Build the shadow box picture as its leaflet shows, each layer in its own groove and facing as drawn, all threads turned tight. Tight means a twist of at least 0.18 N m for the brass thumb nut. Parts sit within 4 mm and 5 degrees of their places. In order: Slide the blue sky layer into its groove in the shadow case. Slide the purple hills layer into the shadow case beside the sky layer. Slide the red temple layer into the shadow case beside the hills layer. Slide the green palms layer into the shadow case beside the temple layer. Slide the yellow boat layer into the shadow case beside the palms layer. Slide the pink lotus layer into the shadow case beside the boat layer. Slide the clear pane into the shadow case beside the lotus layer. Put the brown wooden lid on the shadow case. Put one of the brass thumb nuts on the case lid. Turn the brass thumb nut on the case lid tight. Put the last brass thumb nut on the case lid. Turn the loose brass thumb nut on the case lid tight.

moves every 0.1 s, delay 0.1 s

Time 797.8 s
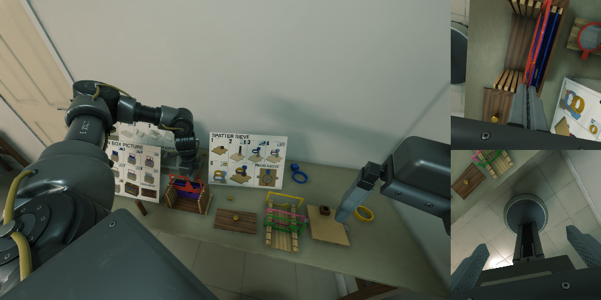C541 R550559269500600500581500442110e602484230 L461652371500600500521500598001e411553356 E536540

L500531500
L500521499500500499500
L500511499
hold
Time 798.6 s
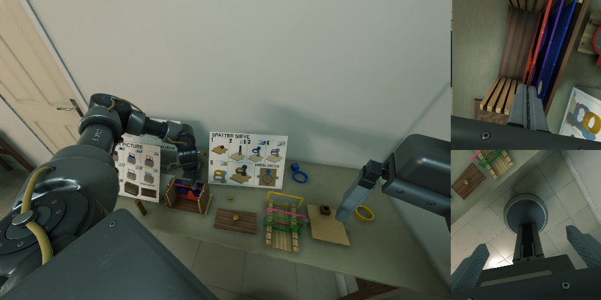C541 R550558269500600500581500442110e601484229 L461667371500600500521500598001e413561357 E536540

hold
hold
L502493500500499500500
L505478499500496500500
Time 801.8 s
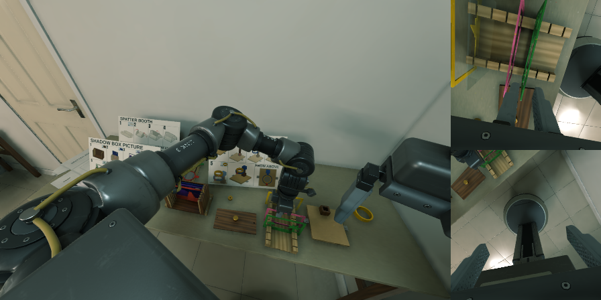C541 R550559269500600500581500442110e602484230 L552660336500600500474500403020e498567349 E536540

L500525500
L501518500500500500480
L500510499
hold
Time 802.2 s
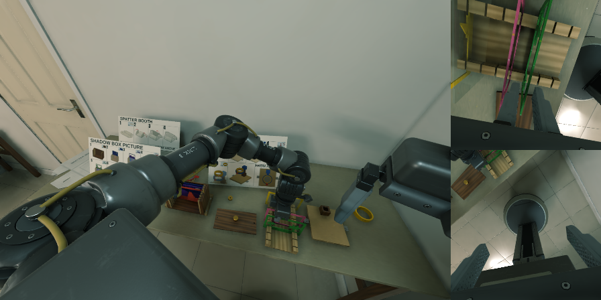C541 R550559269500600500581500442110e602484229 L552670336499600500474500403012e499573347 E536540

L499500500
L499498500
L500490500
L501480500
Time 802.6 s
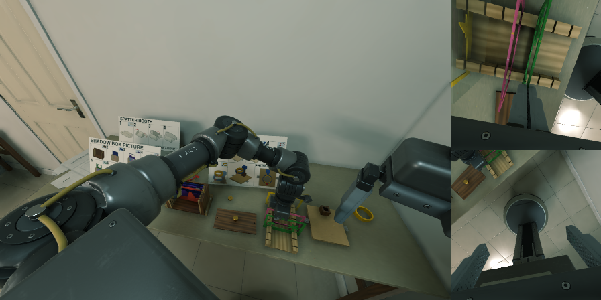C541 R550559269500600500581500442110e602484230 L552669336500600500474500403001e499574347 E536540

L501467500e498476505
L500457500e500460505
L500448500e500447503
L499445500500500500500e497447501
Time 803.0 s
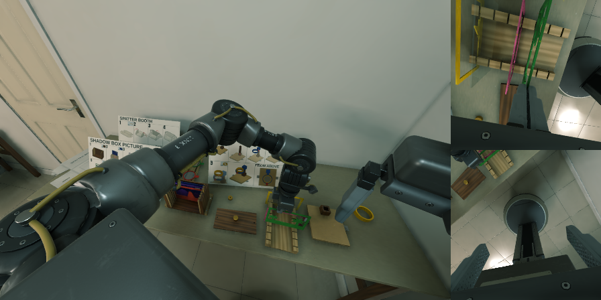C541 R550558269500600500581500442110e601484229 L552653336500600500474500403001e498562349 E536540

L499454500e498457498
L500468500e498468497
L500484500e500482497
hold
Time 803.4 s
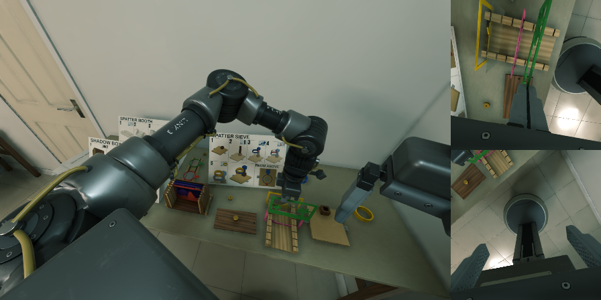C541 R550558269500600500581500442110e602484230 L552636336500600500474500403001e497544349 E536540

hold
hold
L491497503500509500500
L480493507500520500500
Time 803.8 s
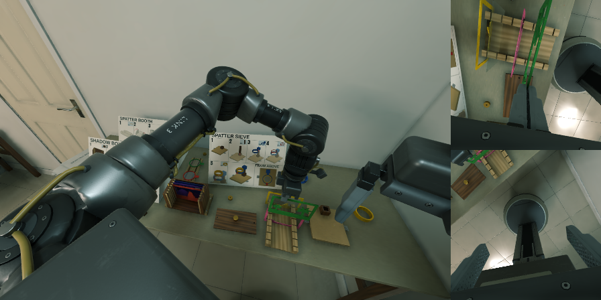C541 R550558269500600500581500442110e601484229 L551636336500600500473500404001e497542349 E536540

L466493512500532500500
L456495516500542500500
L451497517500546500500e457485515
L451497517500547500500e455485513
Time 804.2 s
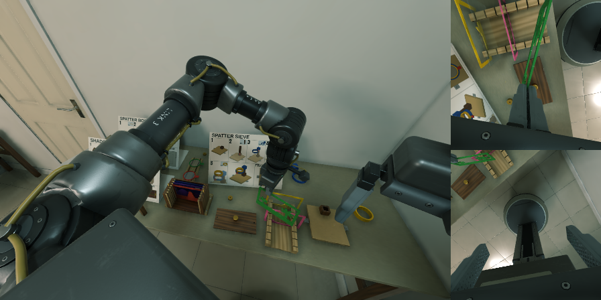C541 R550558269500600500581500442110e602484229 L536633341500600500429500430001e485538354 E536540

L451497517500547500500e454488511
L453497516500547500500e453490509
L452497517500548501500e454491506
L452497517500548501500e452496505
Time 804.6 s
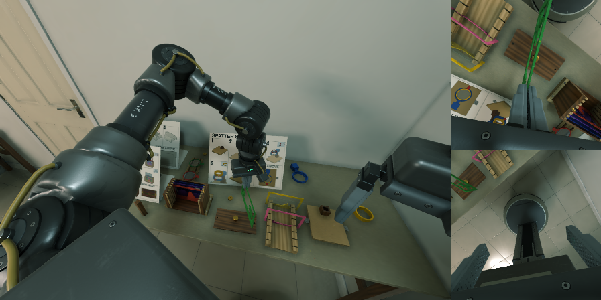C541 R550559269500600500581500442110e602484229 L515632349501600500400501493001e465533359 E536540

L453497518499547500500e450505504
L453498520500547500500
L453498521500547500500e449508499
L454498520500547500500e450509496
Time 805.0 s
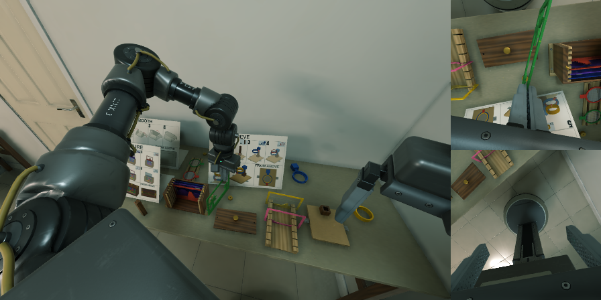C541 R550558269500600500581500442110e602484229 L494631357501600500420500560001e443533360 E536540

L453499519500547500500e452509493
L452499517501548501500e453506490
L451502514501547501500e456507488
L454505511500544500500e460509487
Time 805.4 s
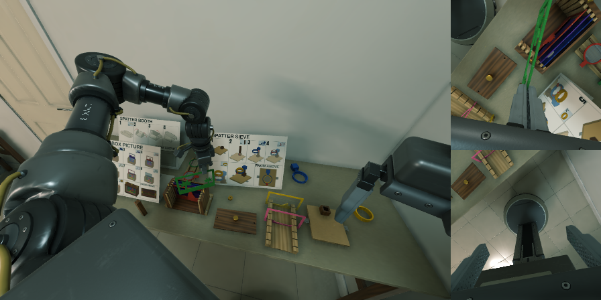C541 R550558269500600500581500442110e602484229 L474631365500600500477500597001e421536357 E536540

L465509507500534500500e471510490
L480512504500521500500e484512495
L491509501500510501500
hold
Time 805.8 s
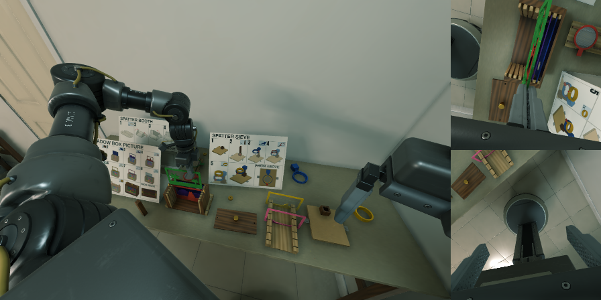C541 R550559269500600500581500442110e602484230 L461635368500600500520500598001e408541353 E536540

hold
L501499500
L500501500
L500506500
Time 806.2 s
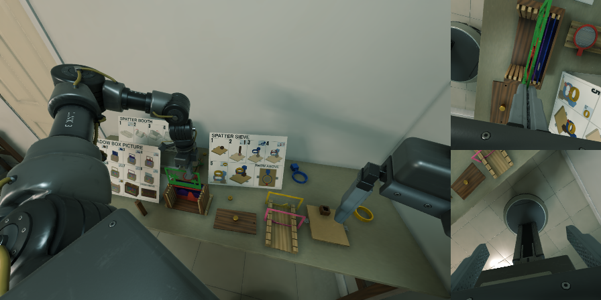C541 R550559269500600500581500442110e602484230 L460635368500600500521500598001e407541353 E536540

L500511500e498509501
L500514500e499514502
L500514499
L500516499
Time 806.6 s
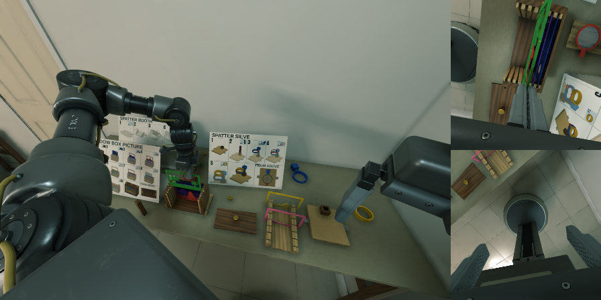C541 R550559269500600500581500442110e602484229 L460640368500600500521500598001e407545354 E536540

L500519499e500514502
L500526500e502520503
L500535500
L500540500e506526504
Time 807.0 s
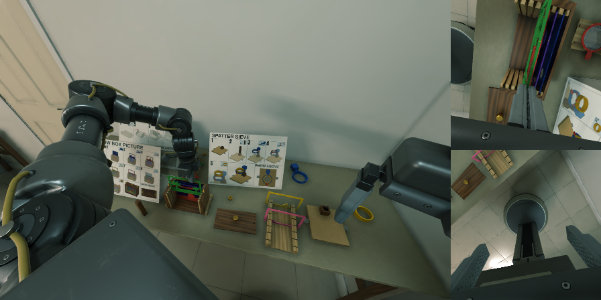C541 R550559269500600500581500442110e602484230 L460648368500600500521500598001e408551355 E536540

L500539500
L500531500500500499500
L501520500
L500511499
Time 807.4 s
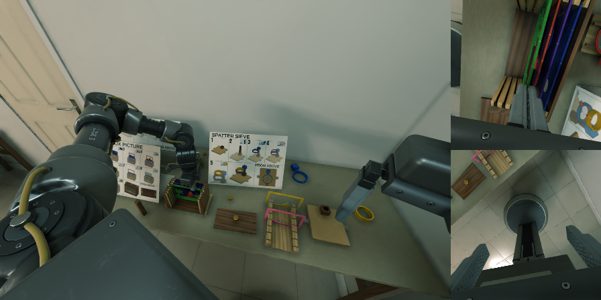C541 R550558269500600500581500442110e602484229 L460665368500600500521500598001e411560356 E536540

hold
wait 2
L500499500500500500515
hold
L500500500
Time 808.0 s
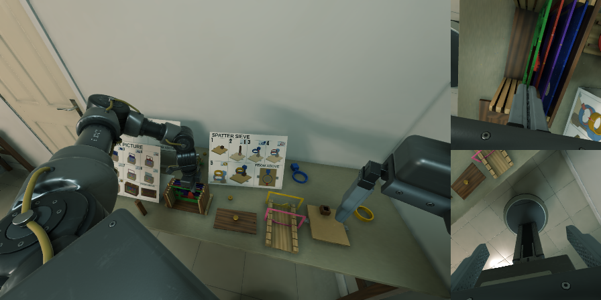C541 R550558269500600500581500442110e602484229 L460667368500600500521500598001e412562357 E536540

hold
hold
hold
L502492500500498500500
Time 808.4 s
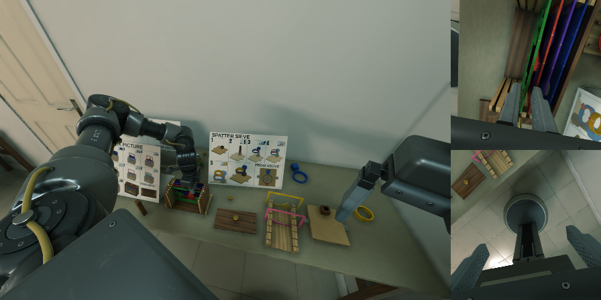C541 R550558269500600500581500442110e602484229 L460667368500600500521500598016e412562357 E536540

L505478500500495500500
L517473499500485500500
L536477499500469500500
L549486499500458501500
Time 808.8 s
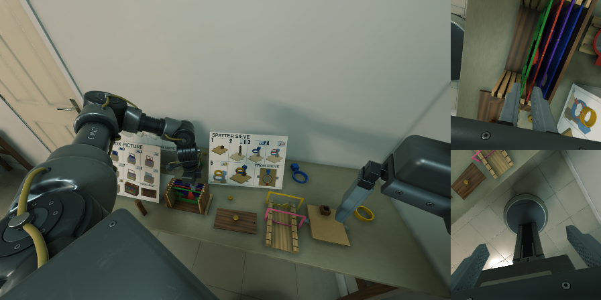C541 R550558269500600500581500442110e602484229 L464659368501600500510500600016e413559357 E536540

L554495499500453501500
L555500499500451500504e552503512
L553502499500452500500
L553501499500452500500
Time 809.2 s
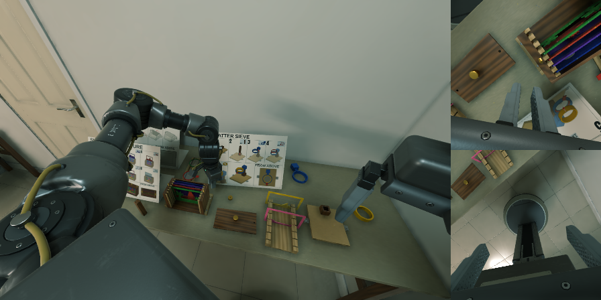C541 R550558269500600500581500442110e601484229 L486656367500600500446500584017e432559362 E536540

L552502498500452500500
L553502498501451500500
L553502498501452500500
L554502499500452500500e550506492
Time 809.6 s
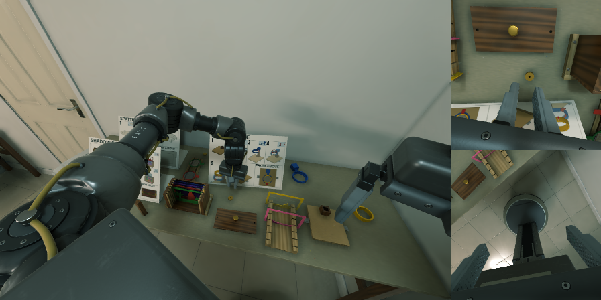C541 R550558269500600500581500442110e602484229 L509657367500600500404500527020e454564363 E536540

L553502499500452500500e554496489
L553502499501452500500e554496485
L553501499501452500500e552504481
L553502498500452500500e554504476
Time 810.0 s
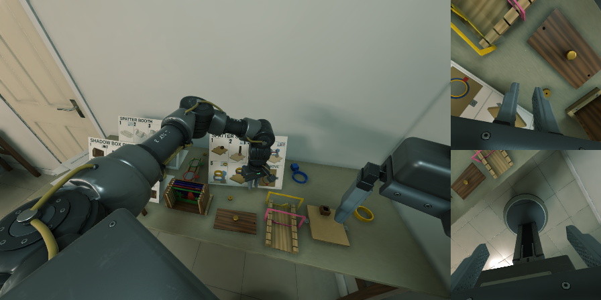C541 R550559269500600500581500442110e602484229 L532658366500600500410500457020e478565359 E536540

L553502499500452500500
L547501500501458500500
L534502499501468500500
L520501499501481499500
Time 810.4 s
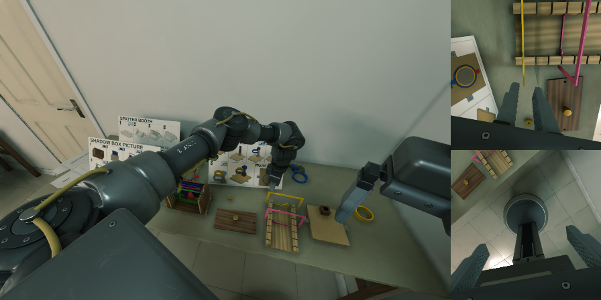C541 R550558269500600500581500442110e601484229 L554659366500600499458499409020e501568346 E536540

L508500500501492499500
hold
L499500501500500500500
hold
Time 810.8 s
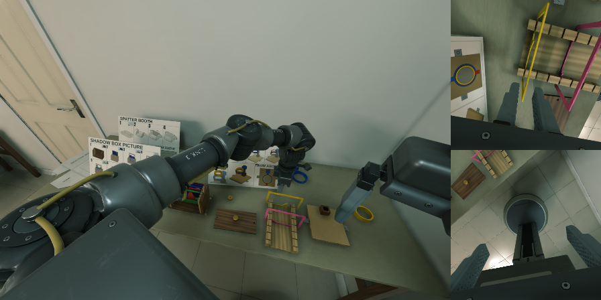C541 R550558269500600500581500442110e602484229 L560659366500600500475500403020e508570342 E536540

hold
L500512500
L499523500
L499525500
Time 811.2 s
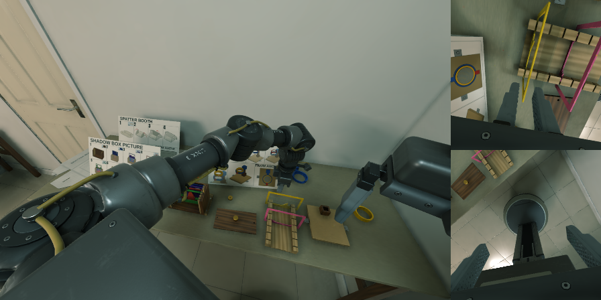C541 R550558269500600500581500442110e601484230 L560661366500600500475500403020e508571341 E536540

L500519501500500500480
L500511500
hold
hold
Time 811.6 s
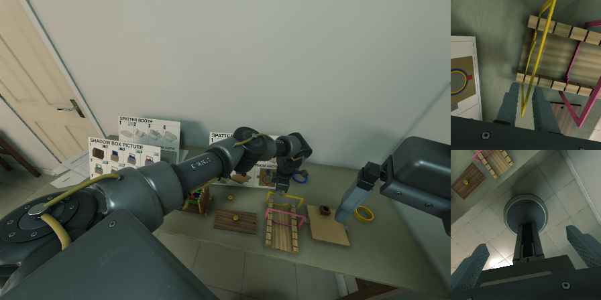C541 R550558269500600500581500442110e602484229 L560670366500600500475500403019e511577337 E536540

hold
hold
L499498500
L500490500
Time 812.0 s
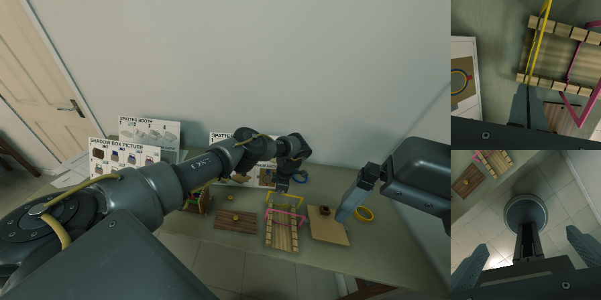C541 R550558269500600500581500442110e602484229 L560670366500600500475500403001e511577337 E536540

L500479500
L500467500
L500457500e491465514
L500448500e491454512
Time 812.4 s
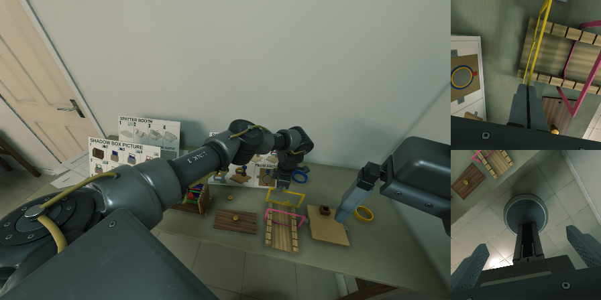C541 R550558269500600500581500442110e601484229 L560661366500600500475500403001e508572341 E536540

L499445499e493450510
L499454499e494459505
L499468499e497473501
L499485500e499488500
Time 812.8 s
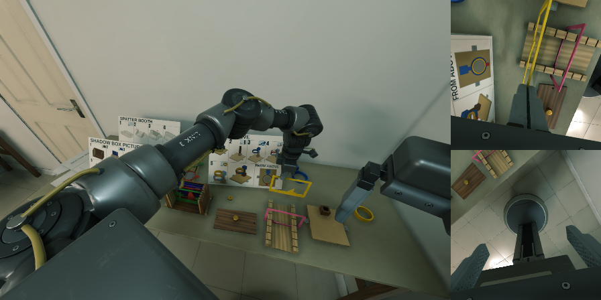C541 R550558269500600500581500442110e602484229 L560642366500600500475500403001e505552345 E536540

Le500493499
hold
hold
L490496499500509500500
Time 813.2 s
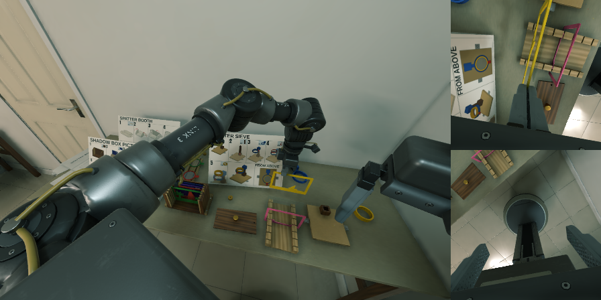C541 R550558269500600500581500442110e601484229 L559635366500600500475500403001e504548344 E536540

L478493499500520500500
L463493500500532500500
L451495500500542500500
L446496500499546500500
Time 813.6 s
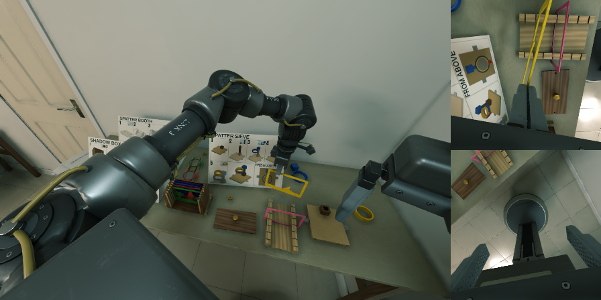C541 R550558269500600500581500442110e601484229 L550633366500600500449500414001e494544350 E536540

L447497499499547500500
L447498499500548500500
L449497498500547500500e453483509
L448497499499547500500e453487507
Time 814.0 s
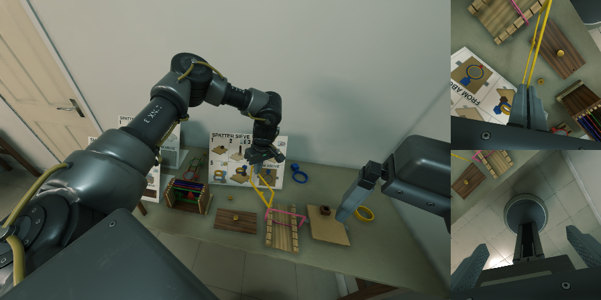C541 R550558269500600500581500442110e602484229 L531632365500600500409500459001e473536358 E536540

L447497499499547500500e450494506
L446498499500547500500e448499504
L446498500500547500500e446504502
L447498500500547501500e447505499
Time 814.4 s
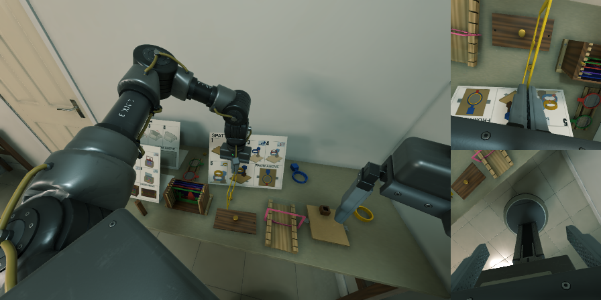C541 R550559269500600500581500442110e602484229 L505631365501600500407501537001e450533361 E536540

L448498499500547501500e449501495
L449498499500547500500
L448499499500547500500e446509489
L447502499500547501500e447515487
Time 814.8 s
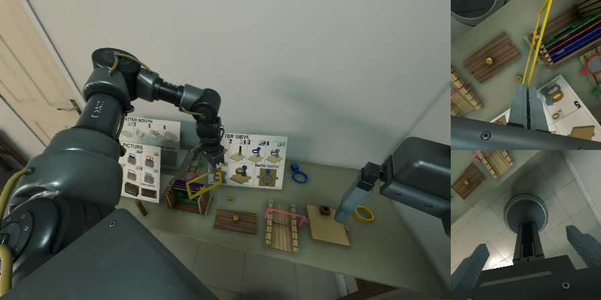C541 R550559269500600500581500442110e602484229 L482631365501600500453500588001e427535359 E536540

L450506499500544501500e452513485
L464510500500533500500
L479512500500520500500
L491508499500509501500
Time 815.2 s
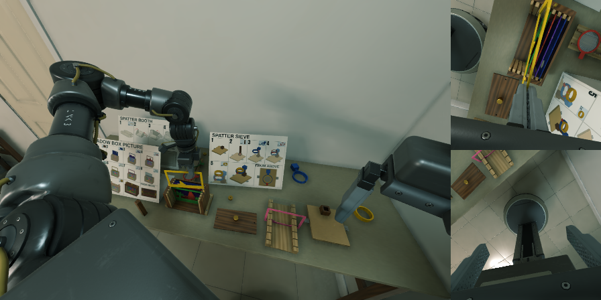C541 R550558269500600500581500442110e602484229 L462633365501600500513500599001e407540353 E536540

hold
hold
hold
L500506500
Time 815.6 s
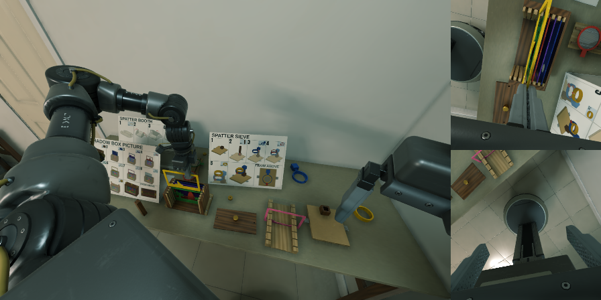C541 R550558269500600500581500442110e601484229 L459635364500600500521500598001e405542352 E536540

L500512500
L500514500
L501514500
L501516500e502514503
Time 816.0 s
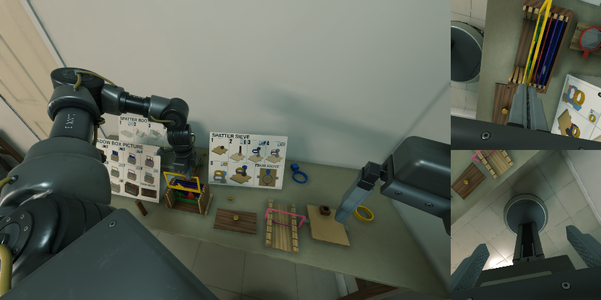C541 R550558269500600500581500442110e602484229 L459639364500600500520500598001e406544353 E536540

L500520500e502516503
L499528500e502521503
L500535500e505524504
L500539500e505527504
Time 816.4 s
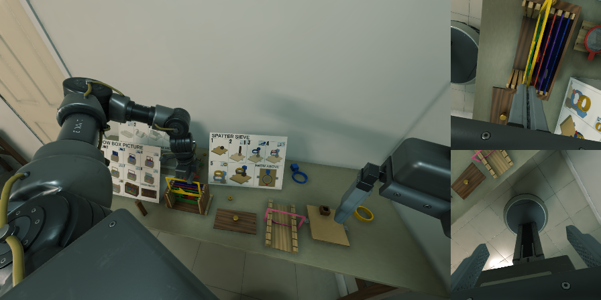C541 R550559269500600500581500442110e602484230 L459649365500600500520500598001e407551355 E536540

L500538500e506527502
L500531499
L500521499
L500511499
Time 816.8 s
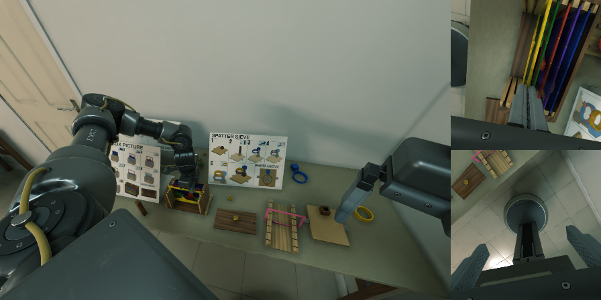C541 R550559269500600500581500442110e602484229 L459665364500600500520500598001e410561356 E536540

hold
hold
hold
hold
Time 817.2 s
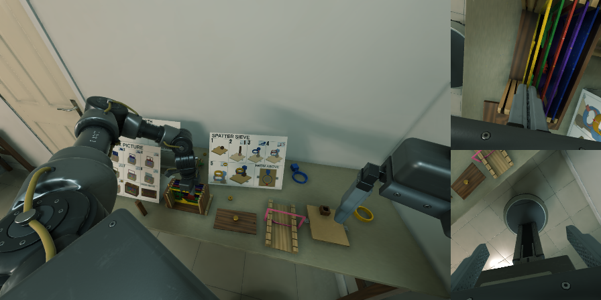C541 R550559269500600500581500442110e602484230 L459667364500600500520500598001e410563356 E536540

hold
L500499500500500500515
hold
L500500500
hold
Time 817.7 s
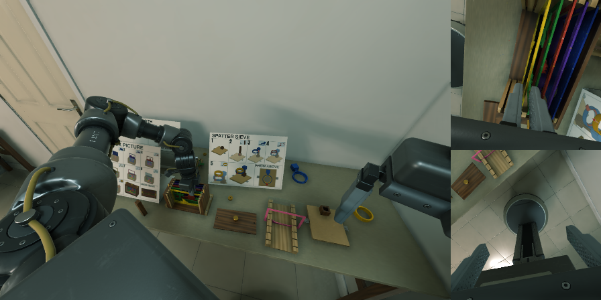C541 R550559269500600500581500442110e602484230 L459667364500600500520500598016e410563356 E536540

L502492499500499500500
L505479499500496500500
L516473497500485500500
L534477493500468500500
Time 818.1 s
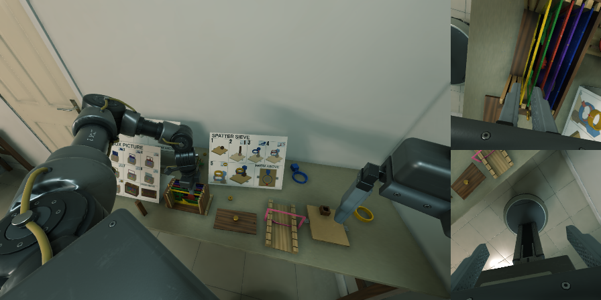C541 R550559269500600500581500442110e602484229 L461662364500600500515500599016e410561356 E536540

L547486490499457501500e541496515
L551495488499453501500e548499515
L551500489500452500504e549503512
L551501488500451500500
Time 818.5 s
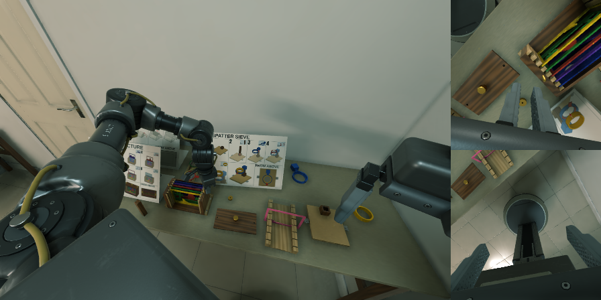C541 R550559269500600500581500442110e601484229 L481656360500600500454500589016e424559361 E536540

L550501488500451500500
L549502488500452500500
L551502488500452500500
L551502488501452500500e551509497
